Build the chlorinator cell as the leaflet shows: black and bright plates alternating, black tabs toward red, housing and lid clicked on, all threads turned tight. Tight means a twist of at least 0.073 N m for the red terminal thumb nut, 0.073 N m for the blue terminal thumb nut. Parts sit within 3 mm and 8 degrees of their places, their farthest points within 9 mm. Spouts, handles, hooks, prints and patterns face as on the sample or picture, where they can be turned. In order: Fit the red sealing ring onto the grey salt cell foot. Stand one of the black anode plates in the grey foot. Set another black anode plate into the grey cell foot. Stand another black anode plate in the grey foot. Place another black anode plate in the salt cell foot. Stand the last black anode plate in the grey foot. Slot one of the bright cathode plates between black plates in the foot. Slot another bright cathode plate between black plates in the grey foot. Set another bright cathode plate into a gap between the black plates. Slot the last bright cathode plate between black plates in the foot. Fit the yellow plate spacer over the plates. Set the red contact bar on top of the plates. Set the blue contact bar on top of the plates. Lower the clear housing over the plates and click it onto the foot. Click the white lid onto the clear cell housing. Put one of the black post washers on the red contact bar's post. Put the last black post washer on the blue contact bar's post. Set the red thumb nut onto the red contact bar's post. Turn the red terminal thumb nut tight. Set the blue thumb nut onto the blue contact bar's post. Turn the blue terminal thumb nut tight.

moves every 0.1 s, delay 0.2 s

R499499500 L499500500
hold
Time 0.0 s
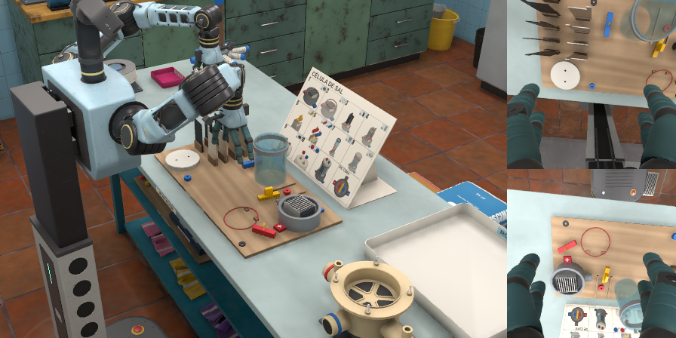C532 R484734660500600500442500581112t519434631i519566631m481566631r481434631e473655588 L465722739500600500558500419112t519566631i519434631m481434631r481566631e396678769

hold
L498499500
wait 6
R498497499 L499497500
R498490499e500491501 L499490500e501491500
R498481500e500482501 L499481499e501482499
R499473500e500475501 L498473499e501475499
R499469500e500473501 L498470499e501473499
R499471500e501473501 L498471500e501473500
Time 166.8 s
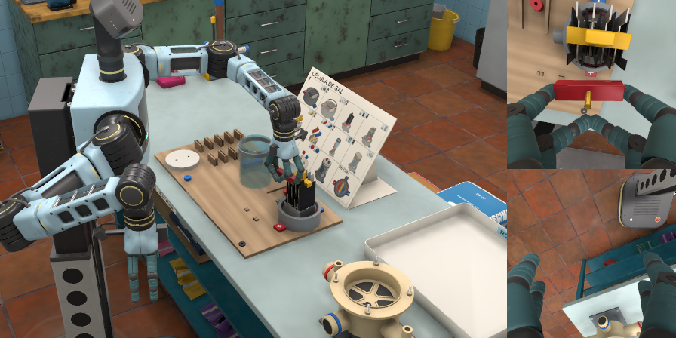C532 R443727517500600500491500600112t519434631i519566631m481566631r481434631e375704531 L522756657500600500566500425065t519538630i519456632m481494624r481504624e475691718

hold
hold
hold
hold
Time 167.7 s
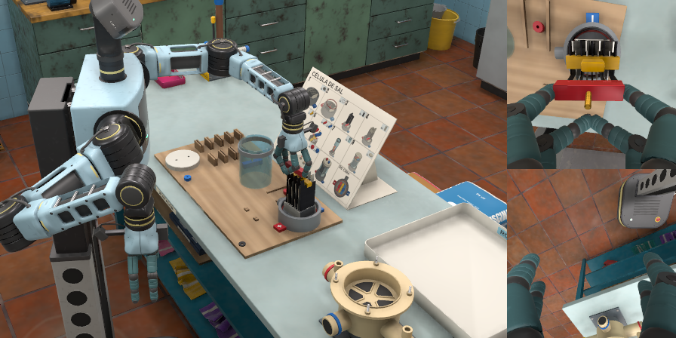C532 R443727517500600500491500600112t519434631i519566631m481566631r481434631e375704531 L527754661500600500561500421065t519538630i519456632m481494624r481504624e475690718

L499506500
L499506501
L499506501
L499506501
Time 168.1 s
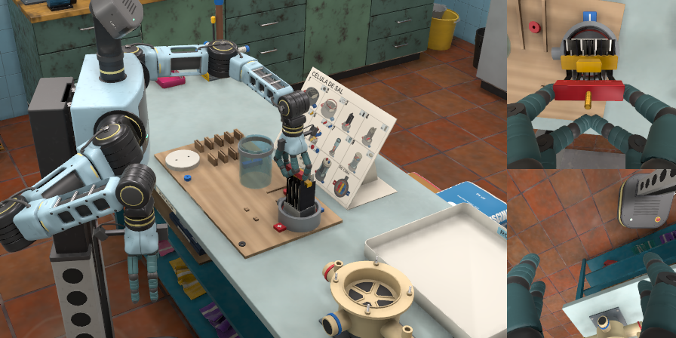C532 R443727517500600500491500600112t519434631i519566631m481566631r481434631e375704531 L527756660500600500560500420065t519538630i519456632m481494624r481504624e476691717

L499506501
L499507501
L499507501
L499507501
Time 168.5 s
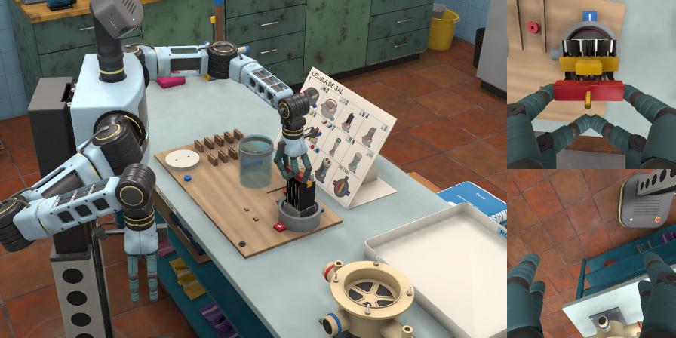C532 R443727517500600500491500600112t519434631i519566631m481566631r481434631e375704531 L527758660501600500560500420065t519538630i519456631m481494624r481504624e476692717

L499506501
L499507501
L499508502
L499509502
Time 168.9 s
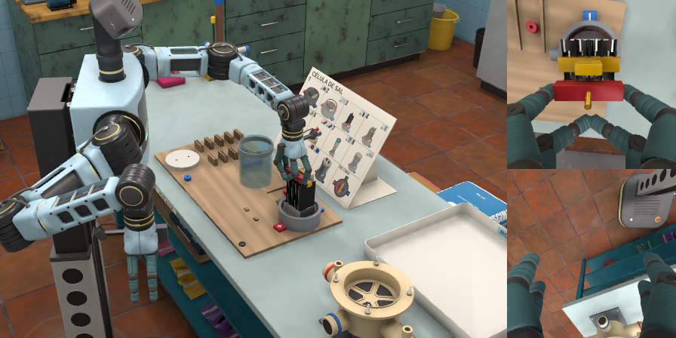C532 R443727517500600500491500600112t519434631i519566631m481566631r481434631e375704531 L527759660501600501560500420065t519538630i519456631m481494624r481504624e476693716

hold
hold
hold
L501500501500500500500
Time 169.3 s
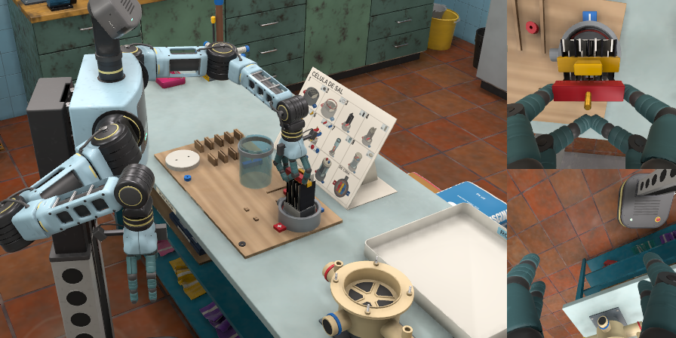C532 R442727517500600500491500600112t519434631i519566631m481566631r481434631e375704531 L527759660502600501560500420065t519537630i519456631m481494624r481504624e476693716

hold
hold
hold
hold
hold
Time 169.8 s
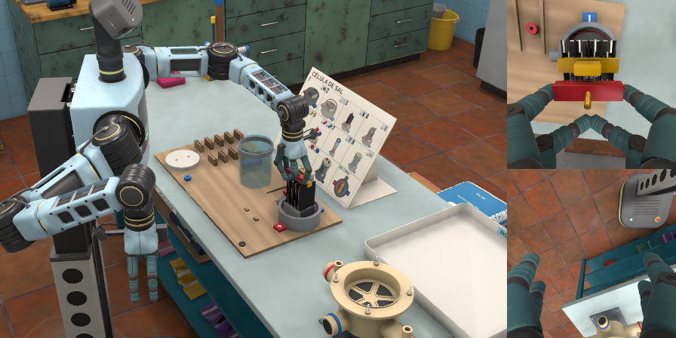C532 R443727517500600500491500600112t519434631i519566631m481566631r481434631e375704531 L527759660502600501560500420065t519537630i519456631m481494624r481504624e476692716

L499499501500500500500m500519487r500481487
Lm500518487r500482487
hold
Lr500483487
Lm500517487
Lm500516487r500484487
Lm500515488r500485488
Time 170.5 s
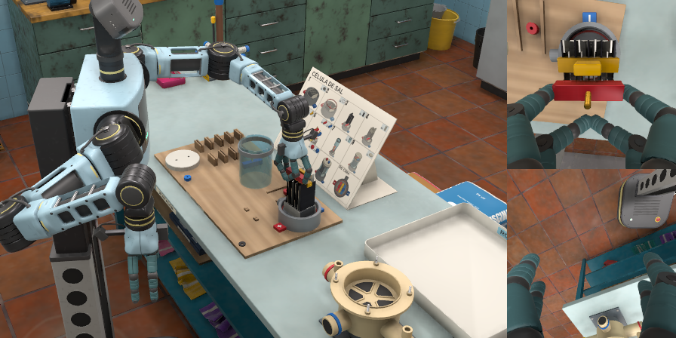C532 R443727517500600500491500600112t519434631i519566631m481566631r481434631e375704531 L527759660502600502560500420065t519537630i519456631m481494624r481504623e476692716

hold
Lt500470493i500547487m500511492r500490492
Lt500488499i500519499m500500498r500500498
Lt500501500i500499500m500493501r500507501
Lt500503500i500497500m500491501r500509501
Lt500505500i500496500m500490502r500509502
Lt500515500i500486500m500469507r500531507
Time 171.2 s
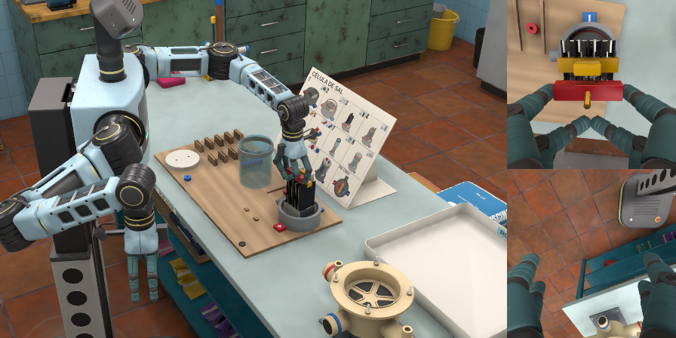C532 R443727517500600500491500600112t519434631i519566631m481566631r481434631e375704531 L527759660502600501560500420069t519539630i519454631m481491622r481508622e476692716

Lt500516500i500483500m500463508r500538508
Lt500508501i500490500m500468506r500534506
Lt500500501i500500499m500481502r500521502
Li500507500m500491500
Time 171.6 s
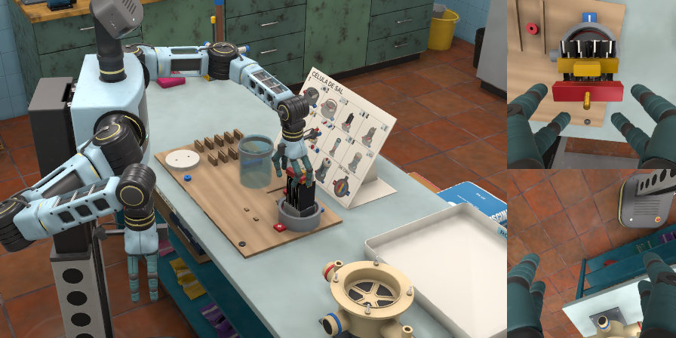C532 R443727517500600500491500600112t519434631i519566631m481566631r481434631e375704531 L527759660502600501560500420097t519554631i519440631m481461631r481538630e476692716

Li500509500
hold
hold
L498496502499500501500
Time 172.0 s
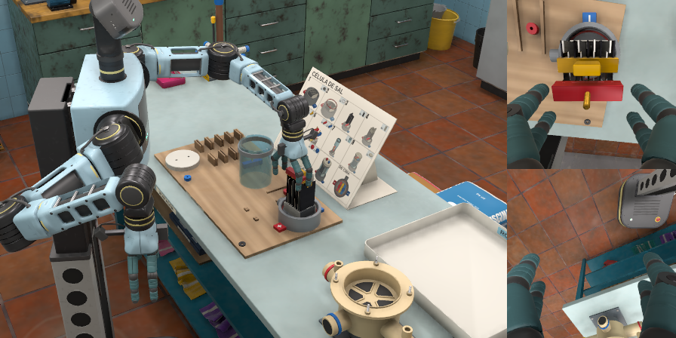C532 R443727517500600500491500600112t519434631i519566631m481566631r481434631e375704531 L527759660502600501560500420090t519552631i519446631m481448631r481552631e476692716

L498491503498500501500m500501500
L497478506498499501500r500499500
L495468512499496500500
L489470528500489500500
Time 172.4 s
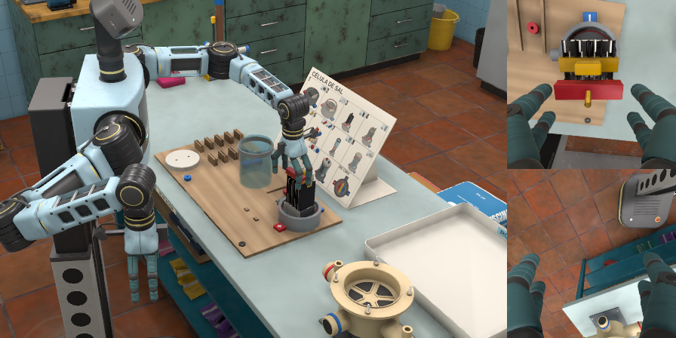C532 R443727517500600500491500600112t519434631i519566631m481566631r481434631e375704531 L527757661501600500560500420087t519552632i519448631m481448631r481552631e476692717

L483479546500483500500
L478491560500478501500
L476499567499475501500
L475507569499474501500
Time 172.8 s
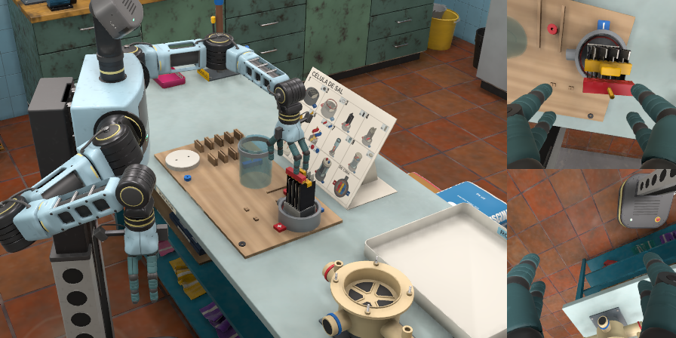C532 R443727517500600500491500600112t519434631i519566631m481566631r481434631e375704531 L524749669501600500569499427087t519552632i519448631m481448631r481552631e473688724

L475511569500473501500
L475514569500473501500
L475515568500473501500
L475516568500474501500
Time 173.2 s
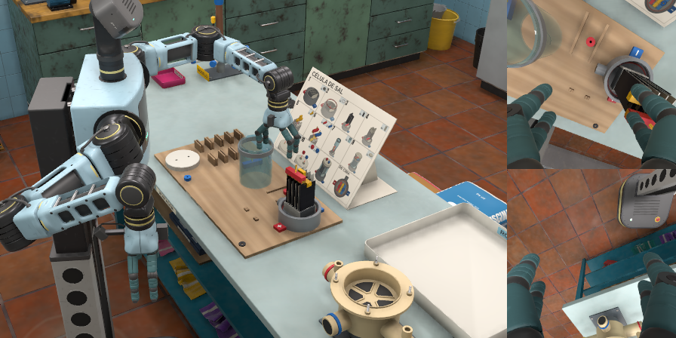C532 R443727518500600500491500600112t519434631i519566631m481566631r481434631e375704531 L517751691501600499586499449087t519552632i519448631m481448631r481552631e462688741

L475516568500474501500
L476517568500474501500
L476516567500474500500
L476516567500474500500
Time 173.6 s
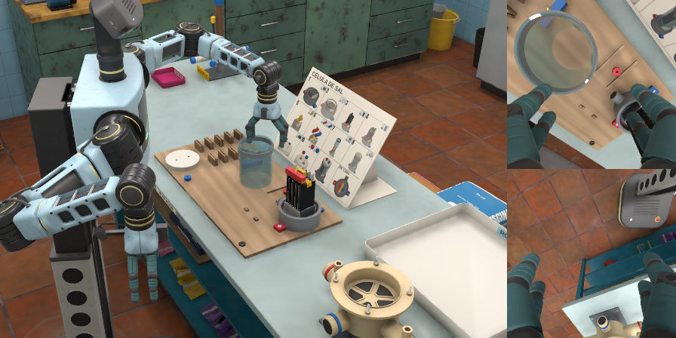C532 R443727518500600500491500600112t519434631i519566631m481566631r481434631e375704531 L509756712501600499597499476087t519552632i519448631m481448631r481552631e448690754

L475516567501474500500
L476517566501474500500
L477521563501474500500
L482534550500473500500
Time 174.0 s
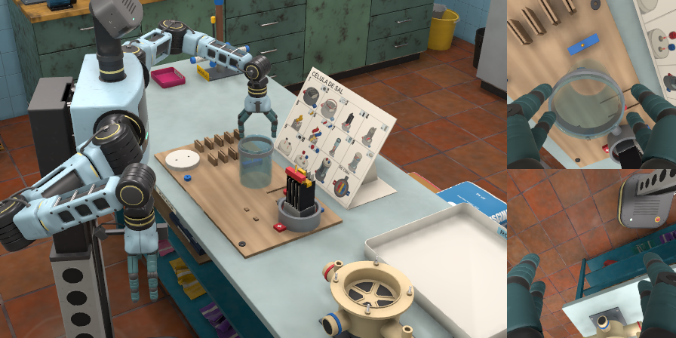C532 R443727518500600500491500600112t519434631i519566631m481566631r481434631e375704531 L502761733501600499600499504087t519552632i519448631m481448631r481552631e433691761

L487549534500474500500e492505502
L492557520500477500500
L496556511501481500500
L497546505501487500500
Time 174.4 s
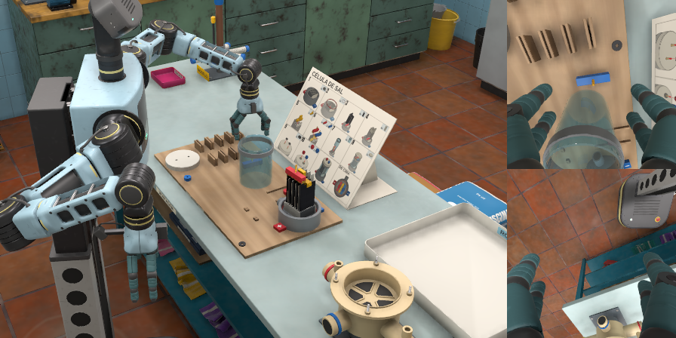C532 R443726518500600500491500600112t519434631i519566631m481566631r481434631e375704531 L497772748501600498595499532087t519552632i519448631m481448631r481552631e425692764

L498535502
L498520501
L499510500
hold
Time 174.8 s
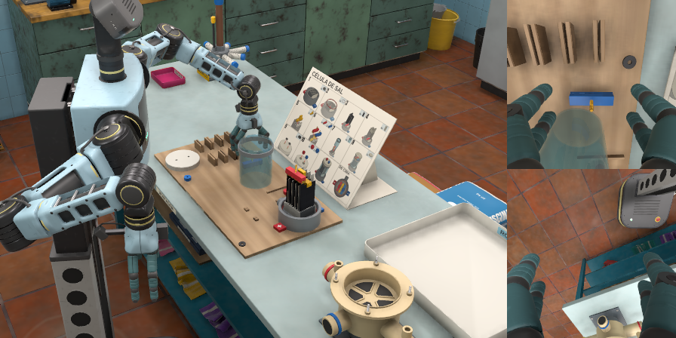C532 R443727518500600500491500600112t519434631i519566631m481566631r481434631e375704531 L496787750501600499589500545087t519552632i519448631m481448631r481552631e429696762

hold
hold
hold
hold
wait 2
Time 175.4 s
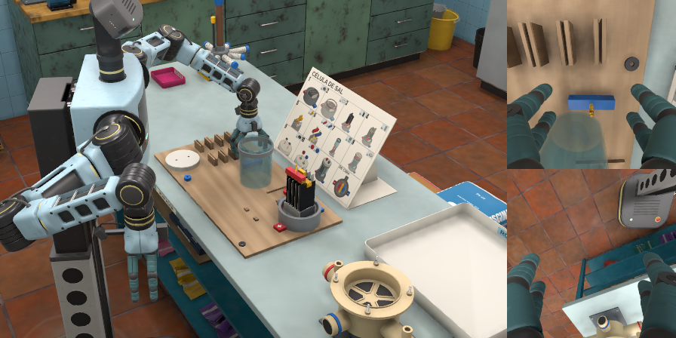C532 R443727518500600500491500600112t519434631i519566631m481566631r481434631e375704531 L496789750501600499589499546087t519552632i519448631m481448631r481552631e429697762

hold
L500505498
L501512497500501501500
L501520497
L501524499
L500523499
L499519500
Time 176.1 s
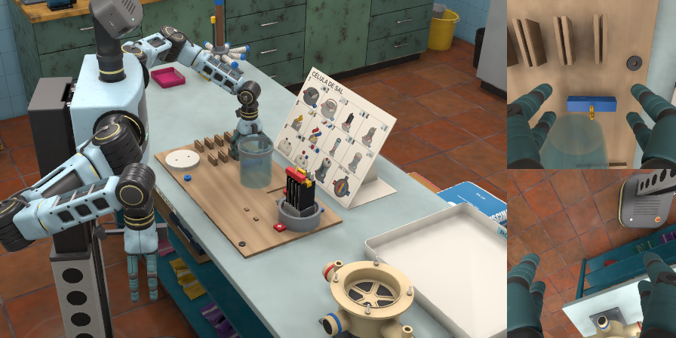C532 R443727518500600500491500600112t519434631i519566631m481566631r481434631e375704531 L497791750500600499589500545087t519552632i519448631m481448631r481552631e431698761

L499512500
hold
hold
hold
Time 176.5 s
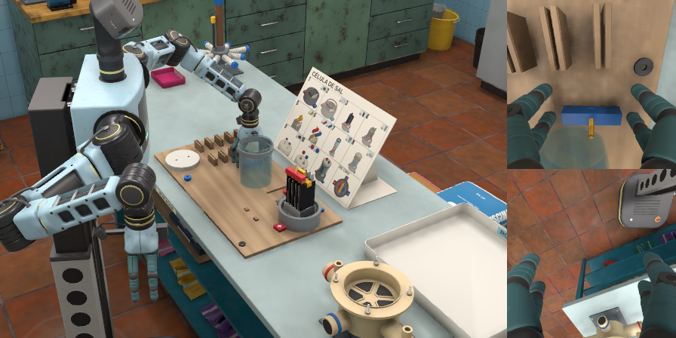C532 R443727518500600500491500600112t519434631i519566631m481566631r481434631e375704531 L497798749500600499589500545087t519552632i519448631m481448631r481552631e434700760

hold
Lt500489500i500511500m500511500r500488500
hold
Lt500490500i500511500m500511500r500489500
Li500505500m500505500r500496500
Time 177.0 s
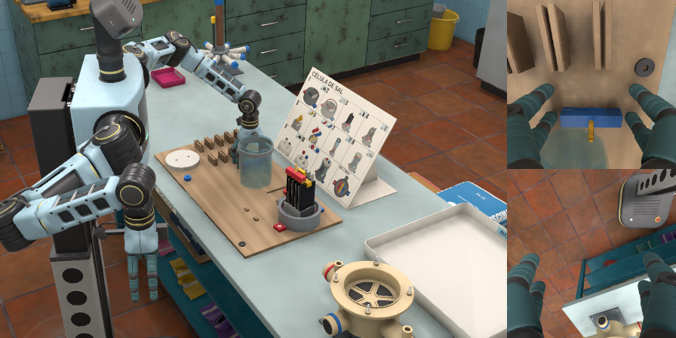C532 R443727518500600500491500600112t519434631i519566631m481566631r481434631e375704531 L497799749500600499589500545077t519546632i519453631m481453631r481547631e434701760

Lt500495500i500510500m500512500r500488500
Lt500484497i500527495m500529495r500470495
Lt500472493i500542486m500546486r500454486
Lt500475493i500538486m500548485r500452484
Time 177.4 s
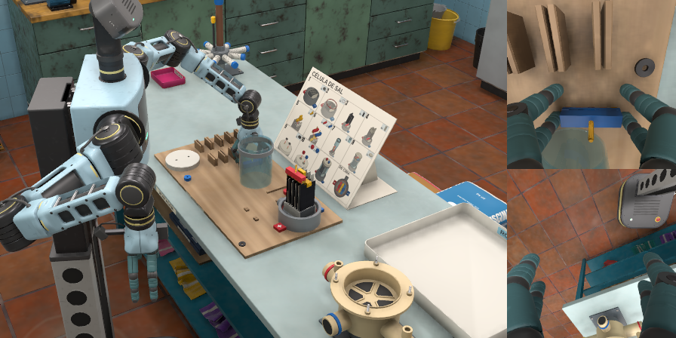C532 R443727518500600500491500600112t519434631i519566631m481566631r481434631e375704531 L497799749500600499589500545058t519538632i519463631m481458631r481542631e434701760

L499495500t500510502i500484503m500508500r500493500
L499486500m500509500r500492500
L499473500m500510499r500490499
L499459499i500485502m500512499r500488499
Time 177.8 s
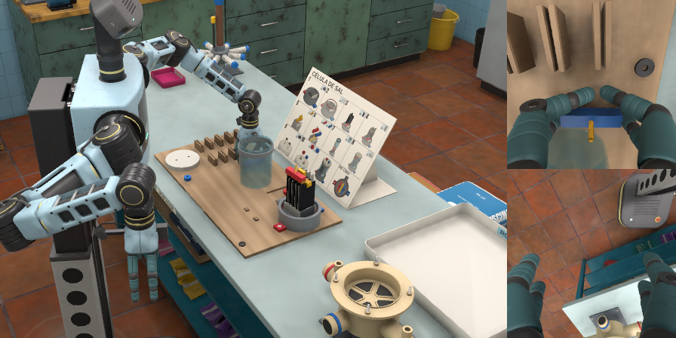C532 R443727518500600500491500600112t519434631i519566631m481566631r481434631e375704531 L497798749500600499589500545018t519523629i519488626m481458631r481542631e434700760

L499446499m500514499r500487499
L499436500m500515499r500486499
L499430500m500516498r500484498
L499428500m500518498r500483498
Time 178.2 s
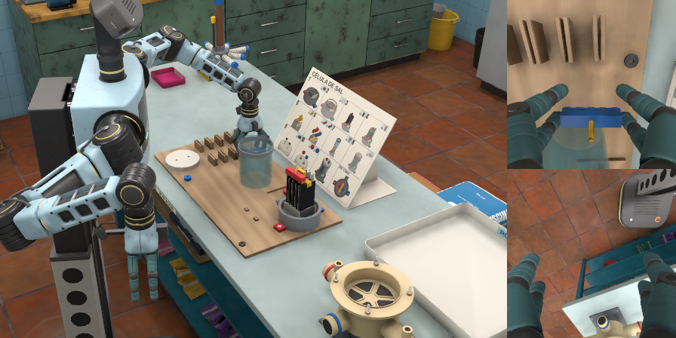C532 R443727518500600500491500600112t519434631i519566631m481566631r481434631e375704531 L497785749501600500589500545052t519535631i519466631m481458631r481542631e430697762

L503433492500504501500m500519498r500482498
L511443480500512501500m500520498r500480498e507487500
L521457465500521501500m500521497r500479497
L529472452500527501500m500523497r500478497
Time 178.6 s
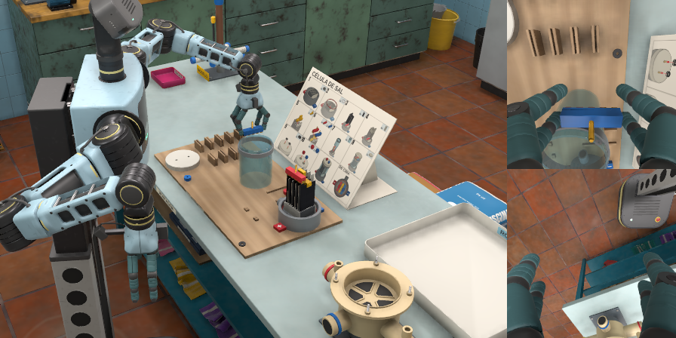C532 R443726518500600500491500600112t519434631i519566631m481566631r481434631e375704531 L497764748501600500590500543053t519535631i519466631m481458631r481542631e424692764

L534484443500530500500m500524497r500477497
L536491439500532500500m500525496r500476496
L537494437500532500500m500526496r500474496
L537495437500533500500m500527496r500473496
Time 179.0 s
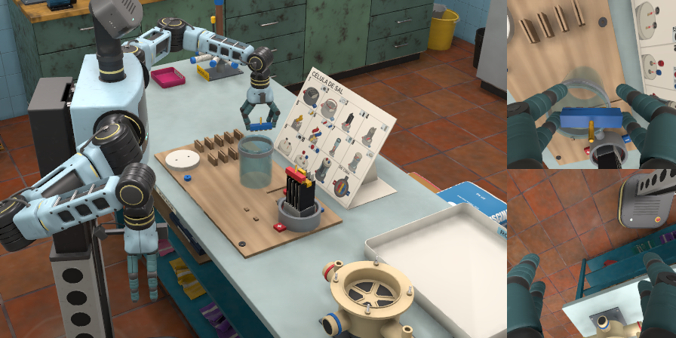C532 R443727518500600500491500600112t519434631i519566631m481566631r481434631e375704531 L506755734500600500599500516053t519535631i519466631m481459631r481542631e433689761

L537496437500532499500m500528495r500472495
L537496437500533499500m500530495r500471495e548498462
L536496437499533499500m500531494r500470494
L536496437499533499500m500532494r500469494
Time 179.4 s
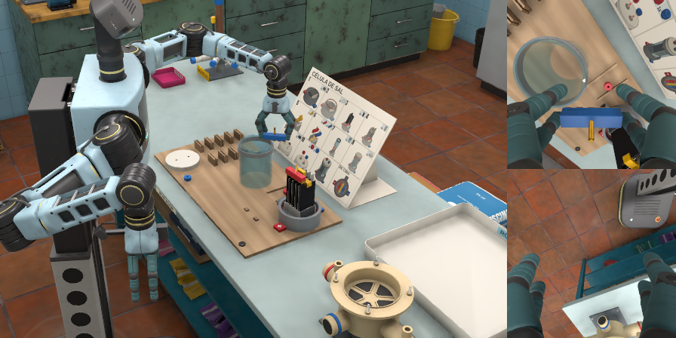C532 R443727518500600500491500600112t519434631i519566631m481566631r481434631e375704531 L518754714499600500598501481053t519535631i519466631m481459631r481541631e450690752

L536496437500532499500m500533493r500468493
L537496437500532499500m500534493r500467493
L535496439500531499500m500535492r500466492
L533496444499529499500m500536492r500465492
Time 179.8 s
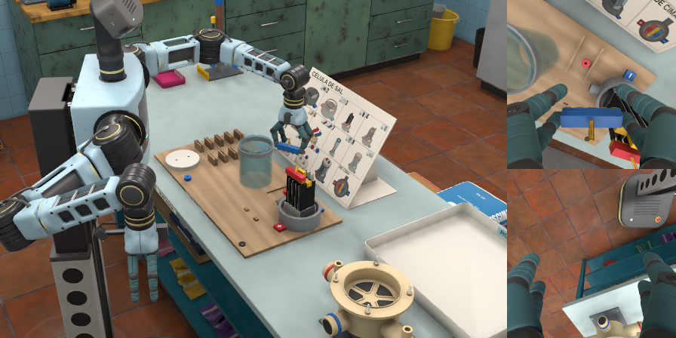C532 R443727518500600500491500600112t519434631i519566631m481566631r481434631e375704531 L530753695499600500585501448053t519535631i519466631m481459631r481541631e465690738

L526499454499524499500m500537491r500463491
L519503467499517498500m500538491
L511506481500511498500m500539490r500462490
Lm500540490r500461490
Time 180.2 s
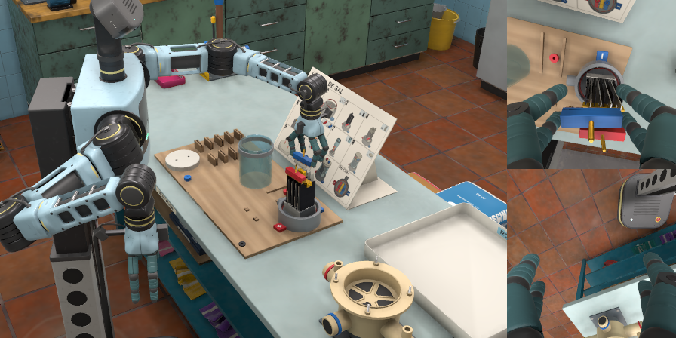C532 R443727517500600500491500600112t519434631i519566631m481566631r481434631e375704531 L540752679499600500567501426053t519535631i519466631m481459631r481541631e475690719

L502502498m500541489r500459489
Lm500542489
Lm500543488r500458488
Lm500544487r500457487
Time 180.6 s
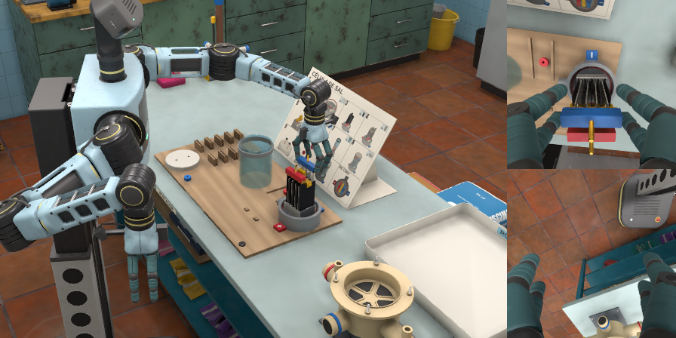C532 R443727517500600500491500600112t519434631i519566631m481566631r481434631e375704531 L543754674500600500560500420053t519535631i519466631m481459631r481541631e477691713

Lr500456487
Lm500545486r500455487
hold
L498499503
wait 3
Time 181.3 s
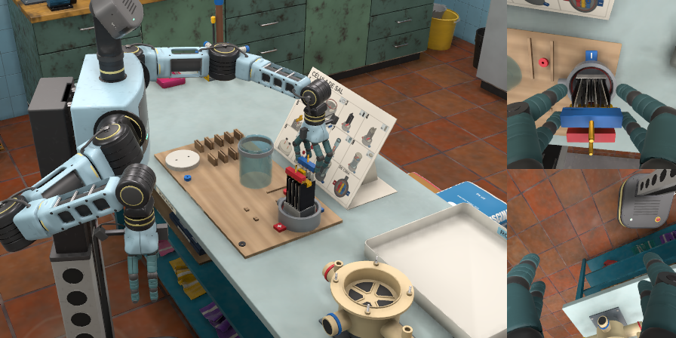C532 R443727517500600500491500600112t519434631i519566631m481566631r481434631e375704531 L543754674501600500560500420053t519535631i519466631m481459631r481541631e477691712

hold
L499500501
L500502501499501501500
L500504500
L500505500
L499506500
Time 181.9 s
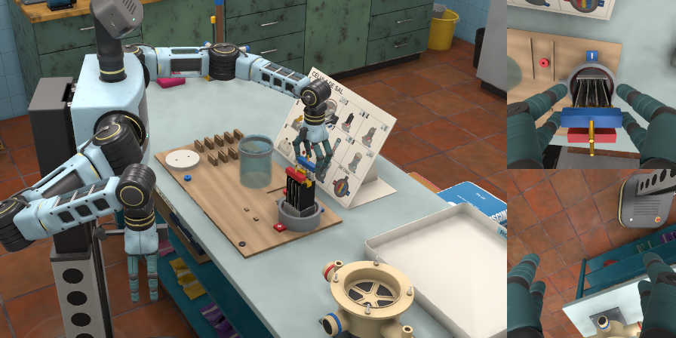C532 R443727517500600500491500600112t519434631i519566631m481566631r481434631e375704531 L543754674500600500560500420053t519535631i519466631m481459631r481541631e477691713

L499506501
L498506501
L499506501
L499506501
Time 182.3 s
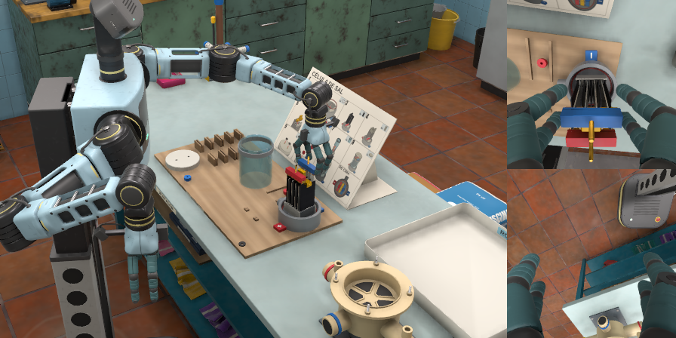C532 R443727517500600500491500600112t519434631i519566631m481566631r481434631e375704531 L543756674500600500559500420053t519535631i519466631m481459631r481541631e477692712

L499506501
L498507501
L499508501
L499509500
